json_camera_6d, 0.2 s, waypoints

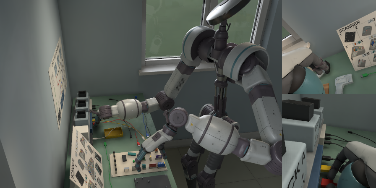R -341 224 1991, -40 76 51, 8 -53 84, 2, tips 22 42 133, 27 73 137, 9 56 78. L 49 309 1214, -1 87 48, 89 -22 40, 119, tips 21 14 152, 30 -130 154, 6 -130 154. Base. Camera 1911, 1 -87 -49
{"right": {"position": [-0.341, 0.224, 1.991], "rotation": [-0.913, -0.379, -0.154, 0.077, -0.530, 0.844], "gripper": 0.002, "thumb": [0.022, 0.042, 0.133], "index": [0.027, 0.073, 0.137], "middle": [0.009, 0.056, 0.078]}, "left": {"position": [0.049, 0.309, 1.214], "rotation": [-0.457, -0.434, 0.776, 0.889, -0.215, 0.403], "gripper": 0.119, "thumb": [0.021, 0.014, 0.152], "index": [0.030, -0.130, 0.154], "middle": [0.006, -0.130, 0.154]}, "base": [0.000, 0.000, 0.000]}

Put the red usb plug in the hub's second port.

{"right": {"position": [-0.347, 0.225, 1.989], "rotation": [-0.913, -0.378, -0.156, 0.075, -0.530, 0.845], "gripper": 0.000, "thumb": [0.026, 0.059, 0.124], "index": [0.031, 0.054, 0.125], "middle": [0.009, 0.056, 0.078]}, "left": {"position": [0.048, 0.310, 1.215], "rotation": [-0.457, -0.434, 0.776, 0.889, -0.216, 0.403], "gripper": 0.119, "thumb": [0.021, 0.013, 0.152], "index": [0.030, -0.130, 0.154], "middle": [0.006, -0.130, 0.154]}, "base": [0.000, 0.000, 0.001]}
